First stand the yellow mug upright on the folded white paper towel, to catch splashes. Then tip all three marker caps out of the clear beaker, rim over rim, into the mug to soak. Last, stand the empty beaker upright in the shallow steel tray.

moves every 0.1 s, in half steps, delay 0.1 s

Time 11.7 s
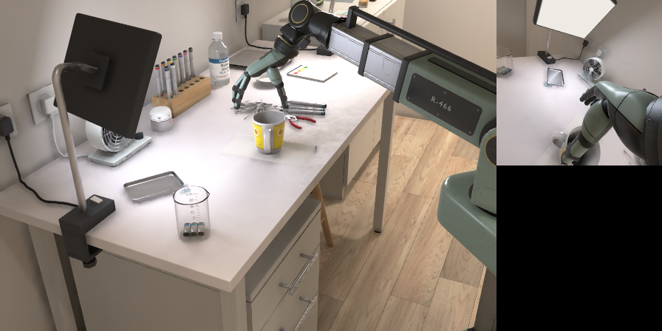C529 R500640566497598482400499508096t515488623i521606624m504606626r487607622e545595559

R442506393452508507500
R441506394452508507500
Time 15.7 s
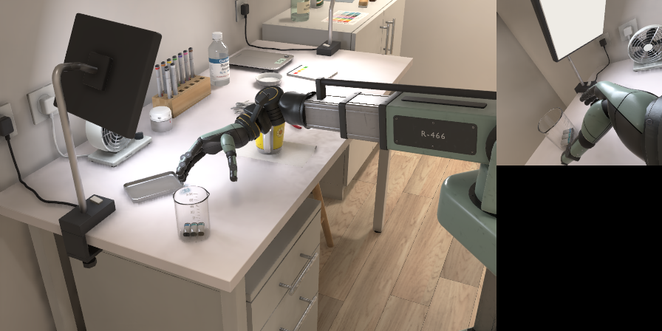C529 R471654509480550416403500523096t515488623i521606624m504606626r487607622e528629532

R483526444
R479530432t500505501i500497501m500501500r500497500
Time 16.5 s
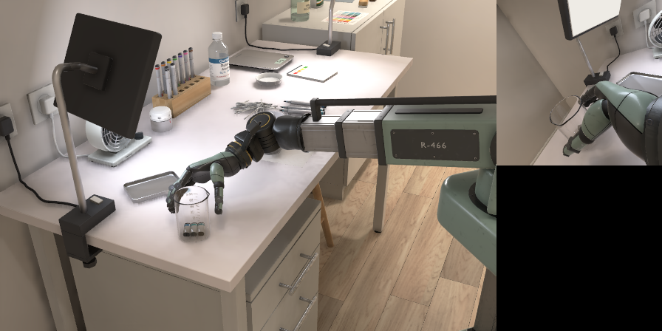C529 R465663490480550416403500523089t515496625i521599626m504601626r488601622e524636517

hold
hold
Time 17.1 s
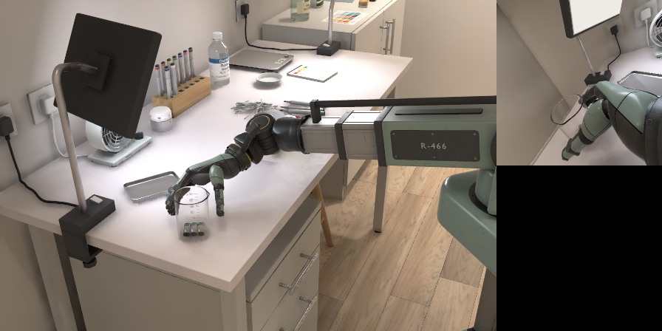C529 R465663490480550416403500523092t515493625i521599626m504601626r488601622e524636516

Rt500504500i500496500m500496500r500496500
Rt500504500i500496500m500495500r500496500
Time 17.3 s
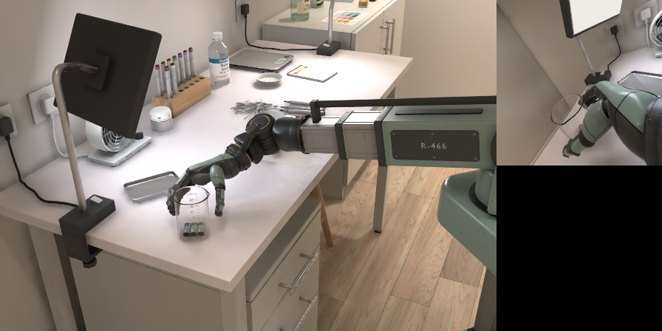C529 R465663490480550416403500523085t515497625i521595626m504597626r488597622e524636516

Rt500504500i500496500m500495500r500496500
Rt500503500i500496500m500495500r500496500
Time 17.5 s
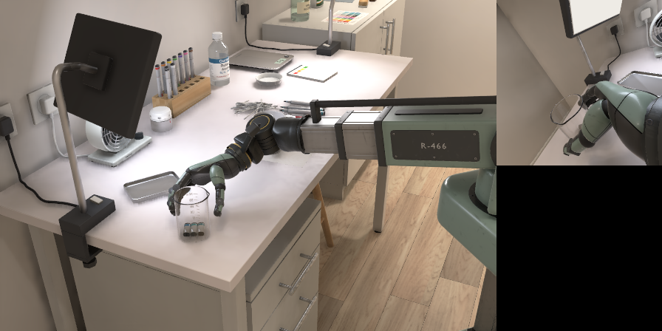C529 R465663490480550416403500523081t515499625i521593626m504595626r488595622e524636516

Rt500503500i500496500m500495500r500495500
Rt500503500i500496500m500495500r500495500
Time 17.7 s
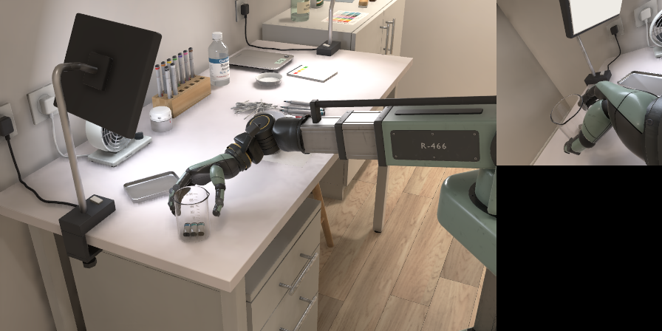C529 R465663490480550416403500523076t515501625i521591626m504592626r488593622e524636516

Rt500503500i500496500m500495500r500495500
Rt500503500i500496500m500495500r500495500
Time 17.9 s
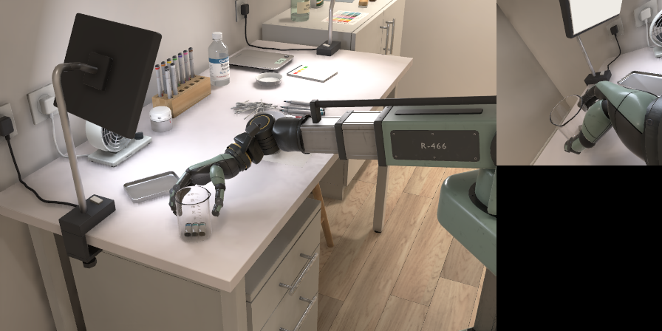C529 R465663490480550416403500523071t515503625i521589626m504589626r488590622e524636516

Rt500499500i500496500m500499500r500495500
Rt500504500i500498500m500499500r500496500
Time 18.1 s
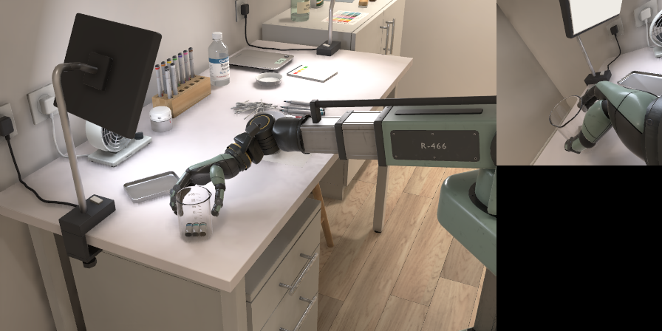C529 R465663490480550416403500523068t515504625i521587625m504587626r488587622e524636516

Rt501514500i500494500m500497499r500497500
Rt501524499i500490500m500494499
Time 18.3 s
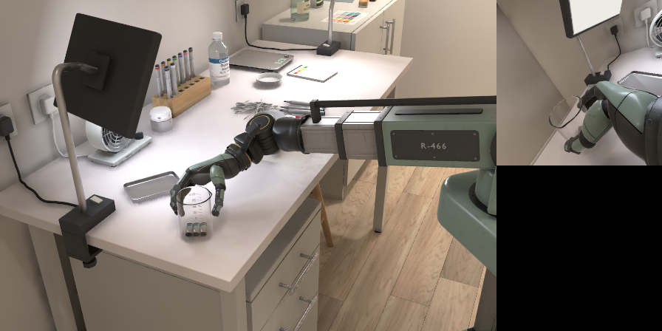C529 R465663490480550416403500523068t515503625i521586625m504586626r488584622e524636516

R499494498t501524499i500488500m500493499
R499474498t501523498i500486499m500491499r500499500
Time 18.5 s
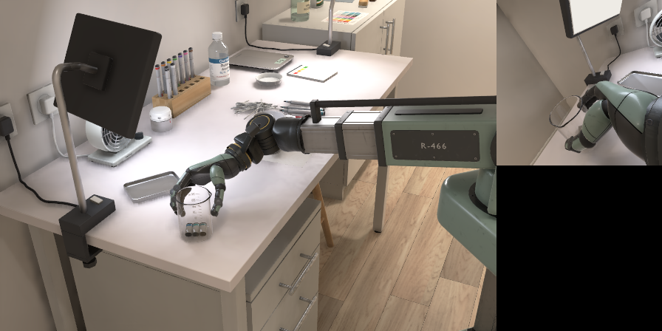C529 R465663490480550416403500523065t515506625i521586626m504586625r488582622e524636516

R499446498502502499500r500498500
R500412500505508496500
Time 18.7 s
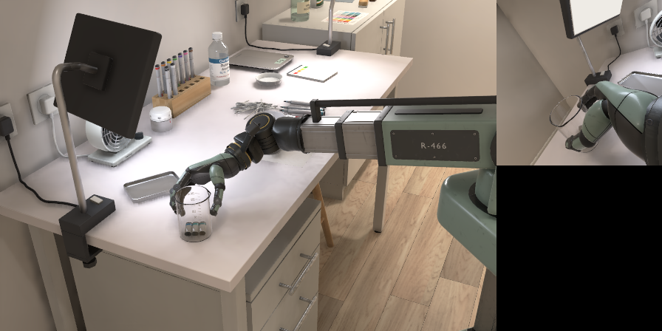C529 R465662490480550416403500523064t515507625i521586626m504586625r488582622e524635516

R503388500509514493500
R510378510510518490500r500497500
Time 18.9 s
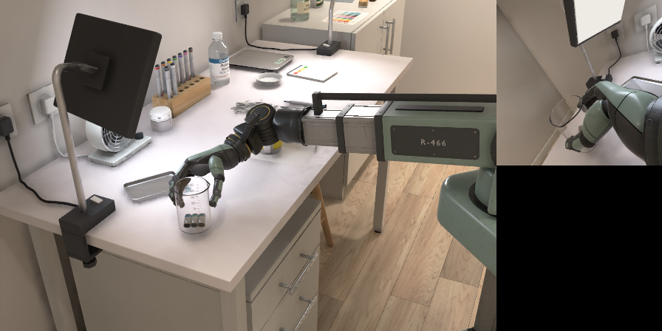C529 R465657490480550416403500523064t515507625i521586626m504586625r488581622e525629516

R520380525511520488500
R537400550513522487500
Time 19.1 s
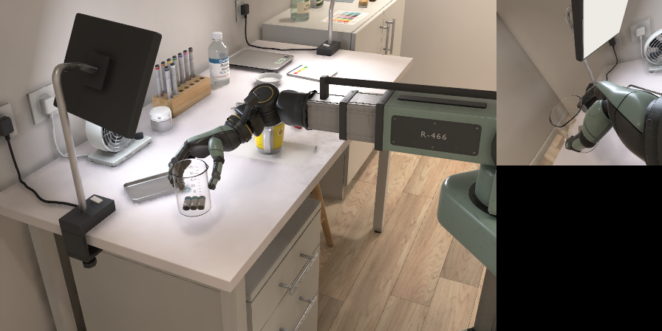C529 R466644490477555420404503529064t515506625i521585626m504586625r488581622e527618513

R553424573514524486500
R567456590514526486500
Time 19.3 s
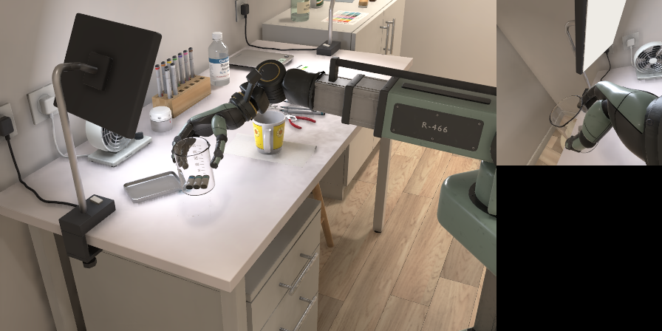C529 R467637493475558422406505534064t515506625i521585625m504585625r488580622e530608513

R571480599516526485500
R573494601516528485500
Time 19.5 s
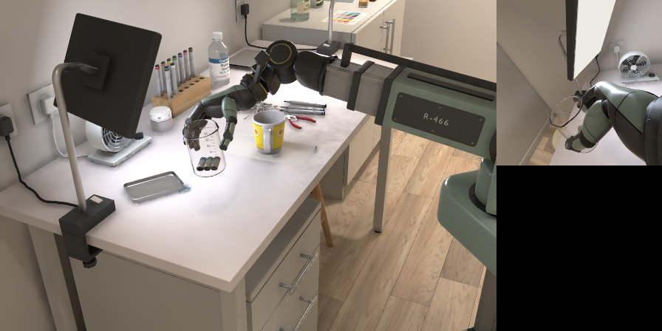C529 R472630500471562427409507542064t515506625i521585625m504585625r488580622e536602516

R573498601518528483500
R576498601518528483500
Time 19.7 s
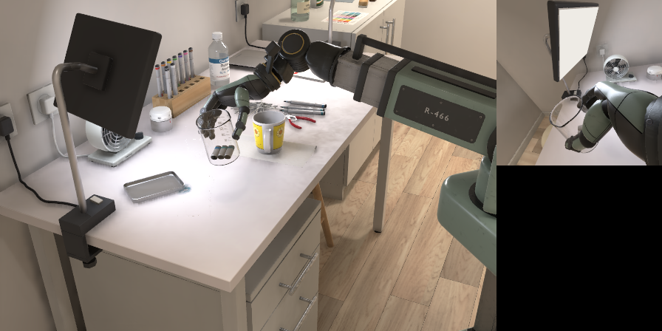C529 R480629512468568434415509551064t515506625i521585625m504585625r488580622e542599519

R576498601519528482500
R574498602519530482500
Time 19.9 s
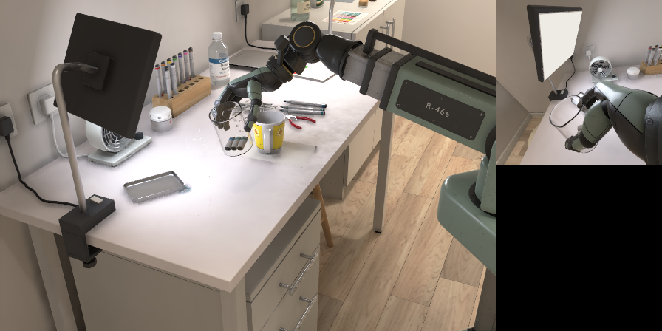C529 R487629521466573441420510559064t515506625i521585625m504585625r488580622e547597521

R573498601519530482500
R573500601519528482500
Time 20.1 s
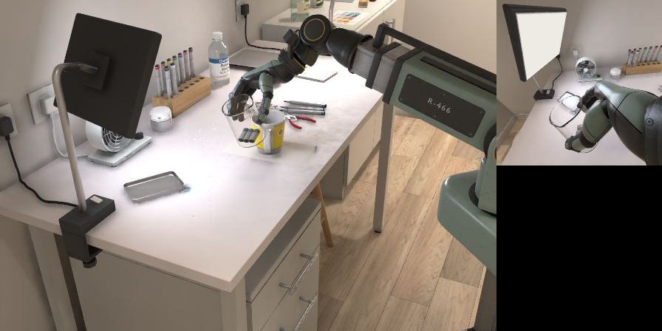C529 R492629528465577447425511565064t515506625i521585625m504585625r488580622e552595524

R573500601519528482500
R572500603518528483500
